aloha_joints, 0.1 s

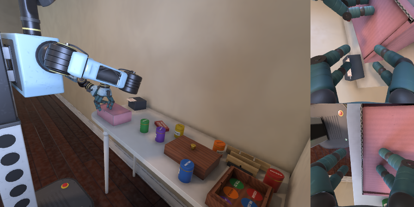R joints 70 25 -86 108 75 -91 87, 367 -28 846, -7 1 -100, 99 -9 -7, 57, tips 19 -36 131, 19 37 132, -19 36 132, -19 -36 131. L joints 68 63 -102 116 112 -5 -37, 456 70 864, 40 -80 -45, -37 31 -88, 41, tips 18 29 132, 19 -29 131, -19 -29 131, -19 29 131. Torso joints 671. Base. Camera -155 -844 1217, 75 58 -32, 63 -77 10
[1.179, 1.101, -1.786, 2.026, 1.947, -0.083, -0.650, 0.37, 0.018, 0.029, 0.132, 0.019, -0.029, 0.131, -0.019, -0.029, 0.131, -0.019, 0.029, 0.131, 1.219, 0.444, -1.508, 1.891, 1.313, -1.587, 1.522, 0.51, 0.019, -0.036, 0.131, 0.019, 0.037, 0.132, -0.019, 0.036, 0.132, -0.019, -0.036, 0.131, 0.671, 0.000, 0.000, 0.000]

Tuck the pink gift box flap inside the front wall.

[1.177, 1.096, -1.788, 2.022, 1.945, -0.079, -0.652, 0.43, 0.018, 0.036, 0.132, 0.019, -0.029, 0.131, -0.019, -0.029, 0.131, -0.019, 0.029, 0.131, 1.234, 0.441, -1.493, 1.886, 1.333, -1.604, 1.516, 0.32, 0.019, -0.024, 0.131, 0.019, 0.024, 0.132, -0.019, 0.024, 0.132, -0.019, -0.024, 0.131, 0.671, 0.000, 0.000, 0.000]
